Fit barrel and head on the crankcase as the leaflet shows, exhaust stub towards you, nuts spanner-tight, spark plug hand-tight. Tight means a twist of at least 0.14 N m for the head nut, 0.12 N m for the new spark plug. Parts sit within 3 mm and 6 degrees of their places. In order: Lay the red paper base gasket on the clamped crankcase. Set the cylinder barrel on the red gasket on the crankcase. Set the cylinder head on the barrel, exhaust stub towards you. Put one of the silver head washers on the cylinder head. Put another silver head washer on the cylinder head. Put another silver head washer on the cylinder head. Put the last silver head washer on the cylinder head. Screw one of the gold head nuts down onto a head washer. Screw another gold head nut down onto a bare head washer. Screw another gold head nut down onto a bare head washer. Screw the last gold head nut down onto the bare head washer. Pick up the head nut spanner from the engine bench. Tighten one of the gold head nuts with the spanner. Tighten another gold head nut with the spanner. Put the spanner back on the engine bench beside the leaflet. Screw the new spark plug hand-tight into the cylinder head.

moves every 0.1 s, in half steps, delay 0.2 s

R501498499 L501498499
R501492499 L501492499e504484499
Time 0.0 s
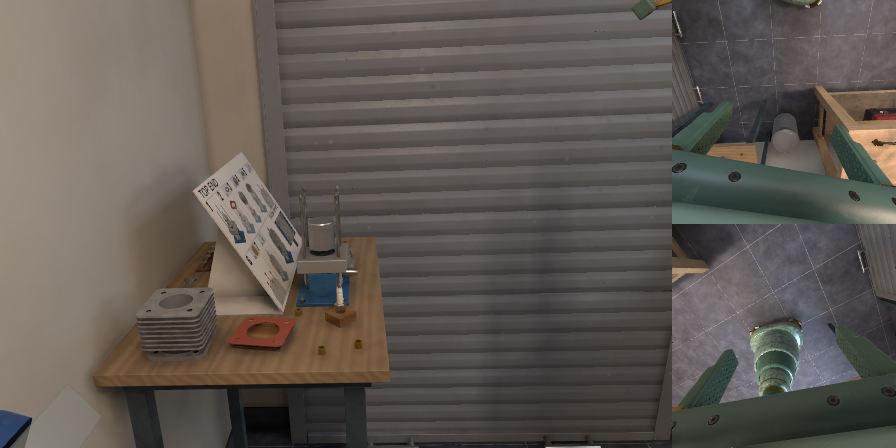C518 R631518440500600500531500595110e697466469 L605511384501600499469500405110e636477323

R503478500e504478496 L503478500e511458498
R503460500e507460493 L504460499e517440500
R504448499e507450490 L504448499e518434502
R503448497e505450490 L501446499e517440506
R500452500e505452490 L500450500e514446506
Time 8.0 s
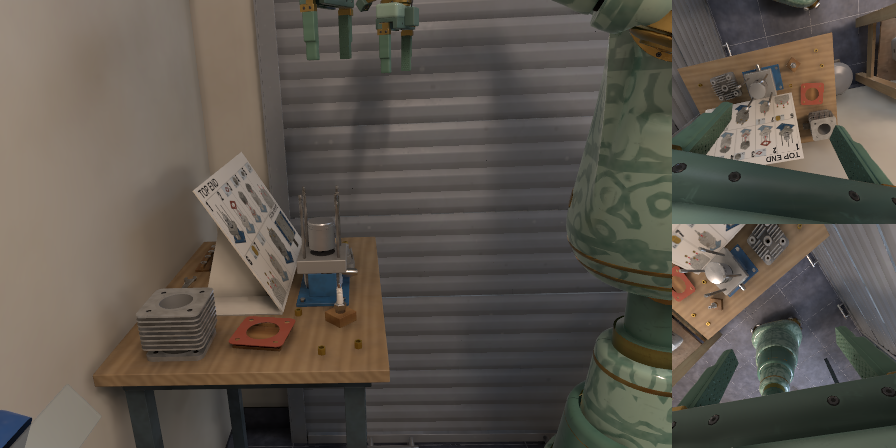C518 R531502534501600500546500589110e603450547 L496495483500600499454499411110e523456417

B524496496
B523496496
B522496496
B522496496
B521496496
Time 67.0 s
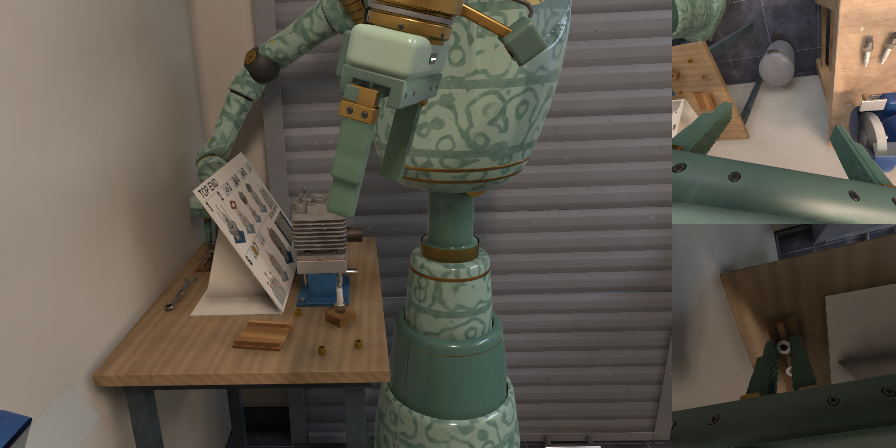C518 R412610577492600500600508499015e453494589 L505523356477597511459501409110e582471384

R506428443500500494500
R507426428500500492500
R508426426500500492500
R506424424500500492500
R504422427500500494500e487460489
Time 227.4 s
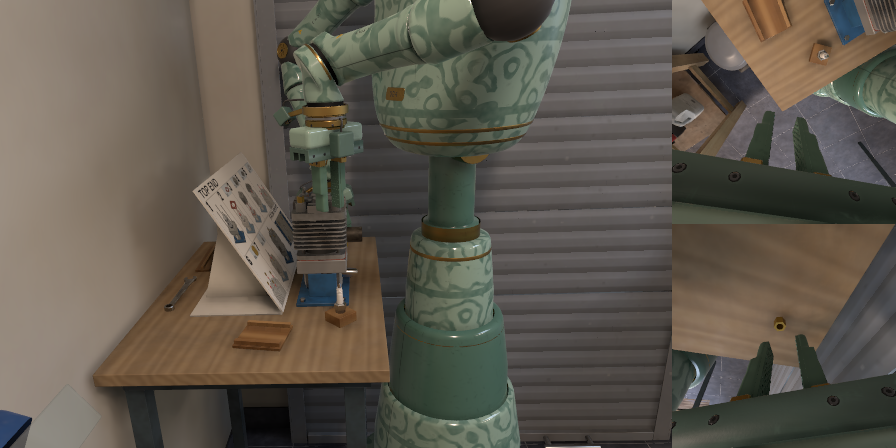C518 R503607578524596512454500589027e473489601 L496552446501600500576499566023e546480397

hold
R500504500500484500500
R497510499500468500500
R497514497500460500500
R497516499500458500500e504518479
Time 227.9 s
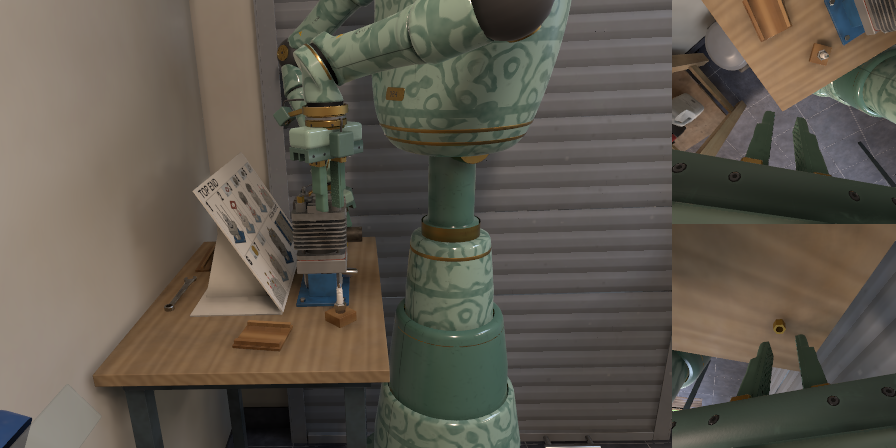C518 R503608578523596513447501585027e474490600 L496552446501600500576499566023e546480397

R499516498500466500500e509518485
R500516500500480500500
R500518500501490502500
R500518500
hold
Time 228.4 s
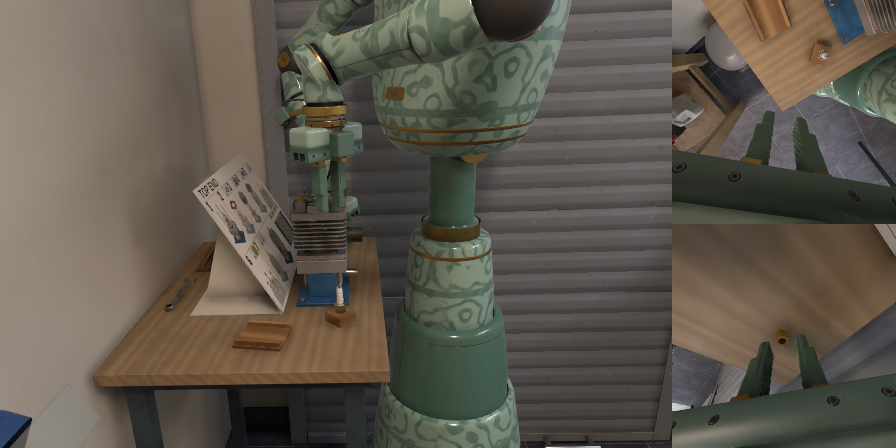C518 R503613578518596519425501567027e474494594 L496552446501600500576499566023e546480397

R500502500500502500483
hold
R500500500
hold
hold
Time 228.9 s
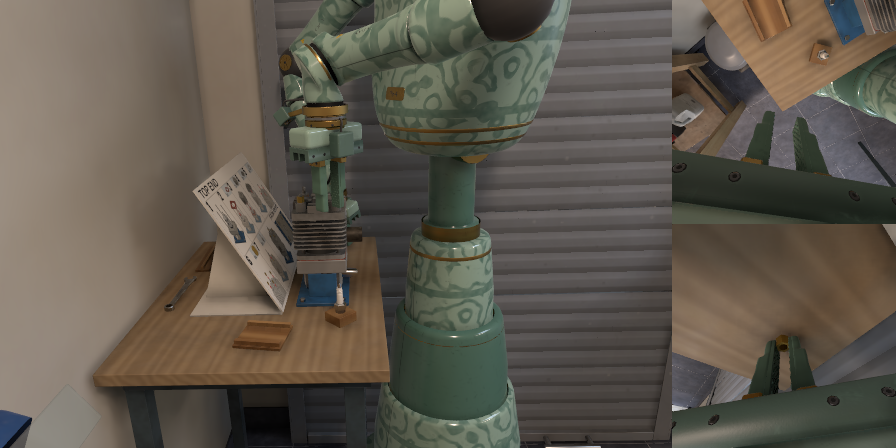C518 R503615578518596520425500566012e475496593 L496552446501600500576499566023e546480397

R500500500498500501497
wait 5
R501502502
hold
hold
R501488502
R500472500
R498456490500498500500
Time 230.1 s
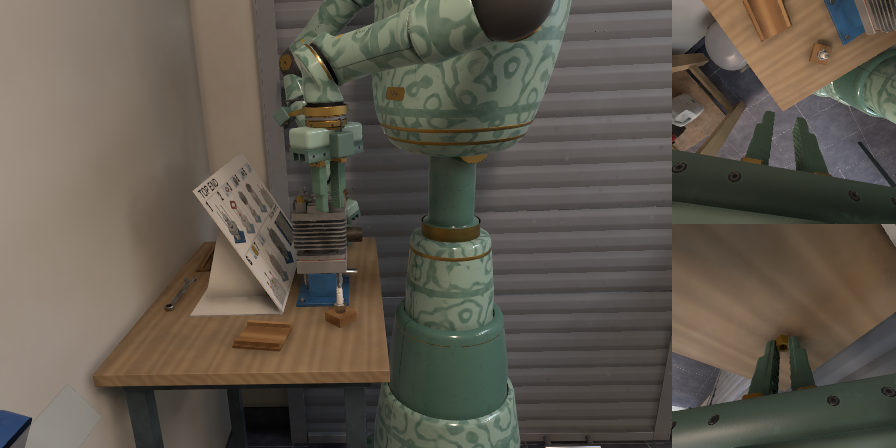C518 R503615578518597519425501566012e475496593 L496552446501600500576499566023e546480397

R492442477500496500500
R484432452500492500500
R475426432502488499500
R471422417502488499500
R469418413501486497500
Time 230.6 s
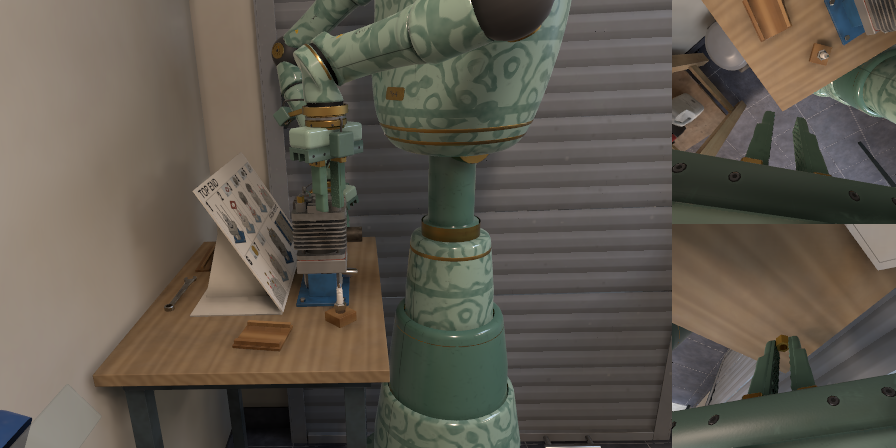C518 R501602573517597519423501564012e469488596 L496552446501600500576499566023e546480397

R470420415501486497500
R469420413500486500500
R469418413500486500500
R470418415502486499500
R469420413502486499500
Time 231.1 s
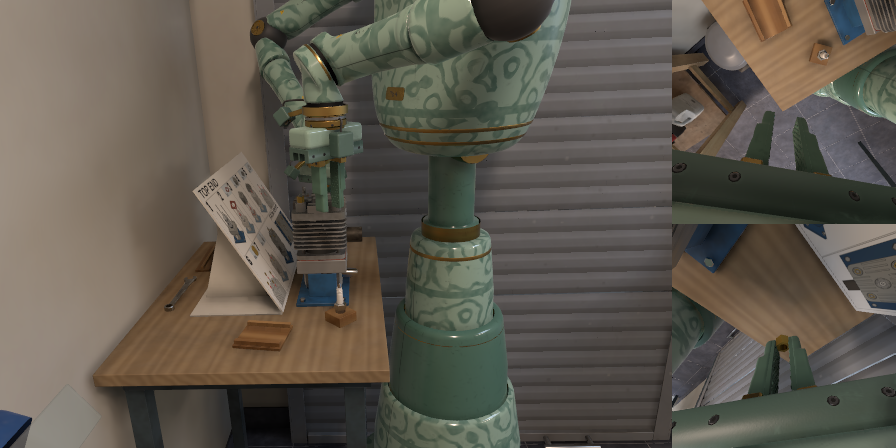C518 R492581550514597521416501554012e458477584 L496552446501600500576499566023e546480397

R471420412500486500500
R473422416500488500500
R474432424502488499500
R477462442502492499500
R486490462500494500500
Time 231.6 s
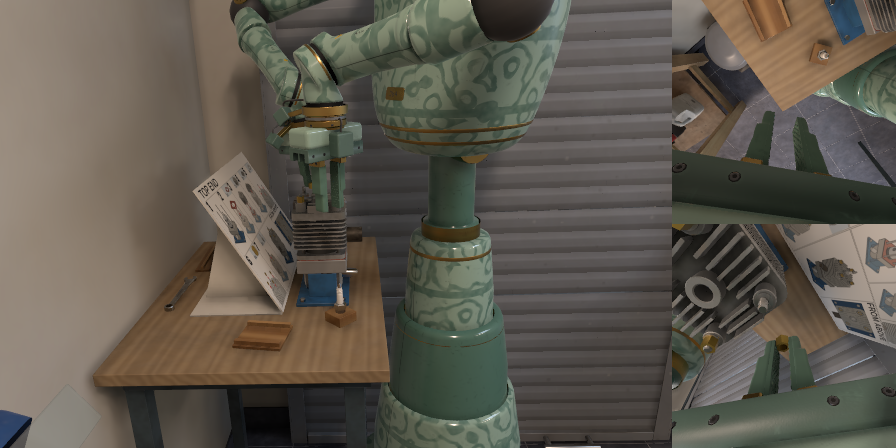C518 R484559528511597523410500543012e451465568 L496552446501600500576499566023e546480397

R495504483
hold
hold
hold
hold
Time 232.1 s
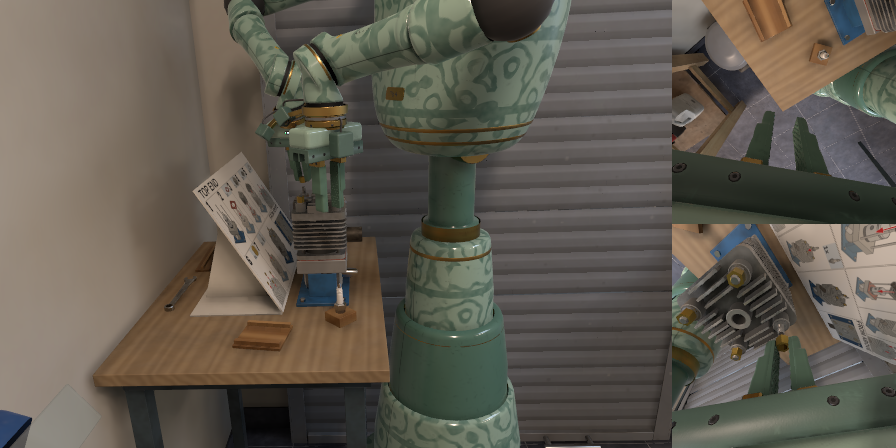C518 R481555519510596524408500538012e450462560 L496552446501600500576499566023e546480397

R500504500
R500508500
R502510499
R502508499
R500508500
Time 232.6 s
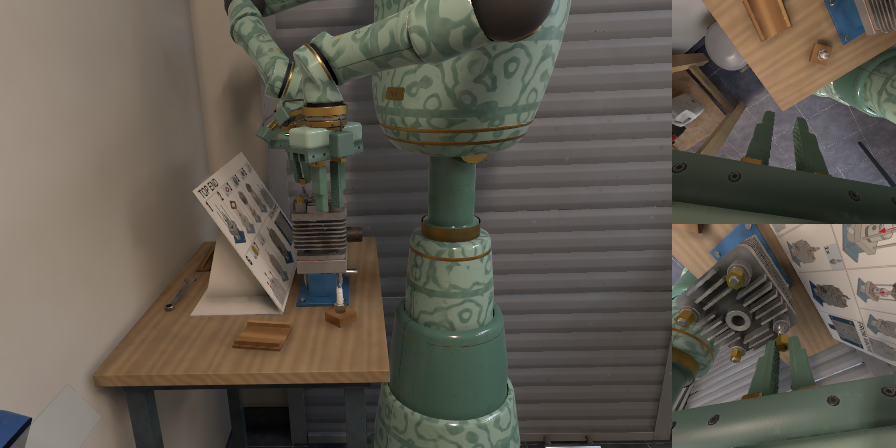C518 R481556519510596524408500538012e450462560 L496552446501600500576499566023e546480397

R500510500
R501510502
R501510502
R500510500
R500510500
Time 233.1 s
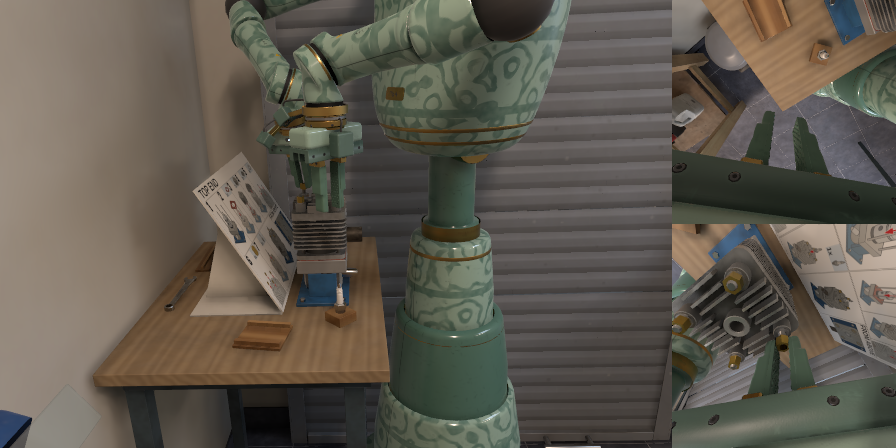C518 R481559519510596524408500538012e451464560 L496552446501600500576499566023e546480397

hold
R500500500
hold
hold
hold
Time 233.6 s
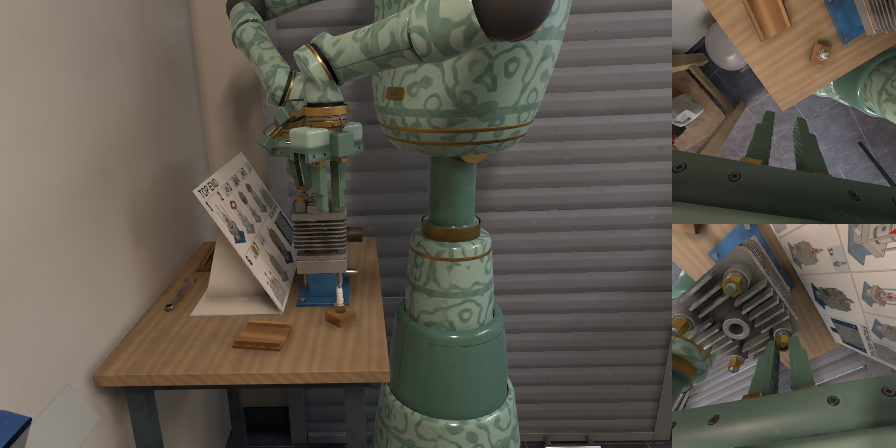C518 R481560519510596524408500538012e451465559 L496552446501600500576499566023e546480397

hold
R500500500500500500510
hold
hold
hold
R500500500493500503500
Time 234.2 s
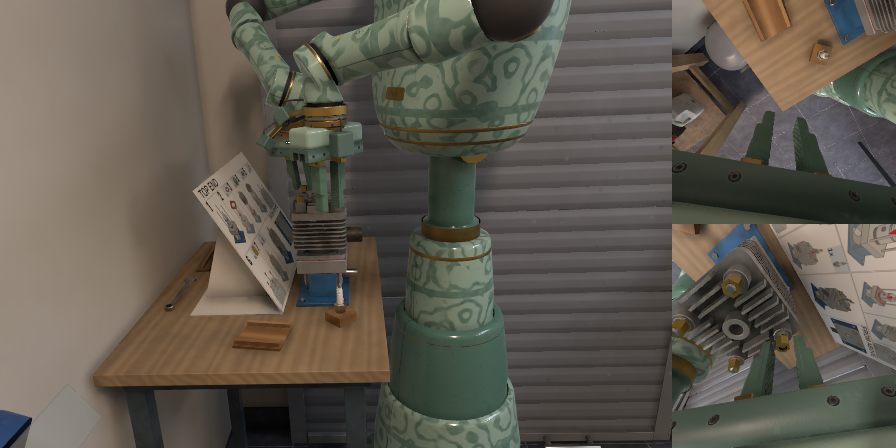C518 R481560518510596524408500538022e451465559 L496552446501600500576499566023e546480397

R499502498478500509500
R498504496469500513500
R500504496469500513500
R500502496475500508500
hold
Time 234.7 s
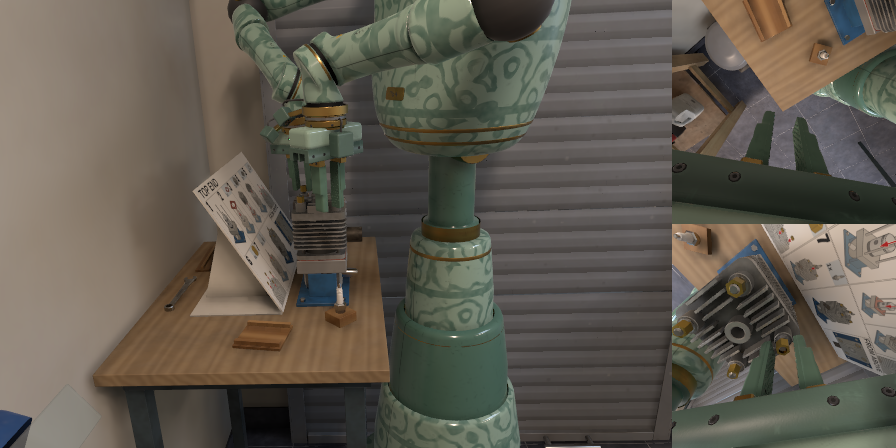C518 R480561518503600508408500538022e451465566 L496552446501600500576499566023e546480397

R499500498496500502500
hold
R501500502500500500487
hold
hold
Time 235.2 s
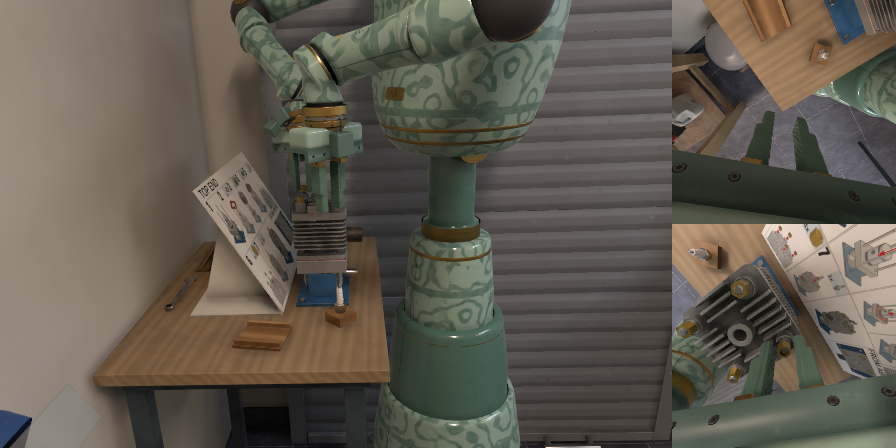C518 R480561517501600500408501538021e451466571 L496552446501600500576499566023e546480397

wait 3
R501498502501546502500
R501498502501592502500
R501500502500610500500
R501500502500608500500
R501500502500610500500
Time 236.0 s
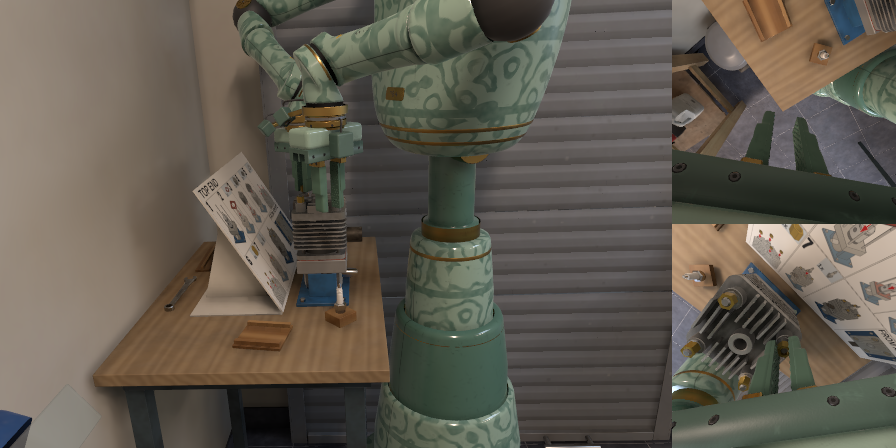C518 R480561517500600500425500566012e453469573 L496552446501600500576499566023e546480397

R501500502500610500500
R503500501500612500500
R503500501499608503500e526538524
R503500501499610503500
R503500501500610500500
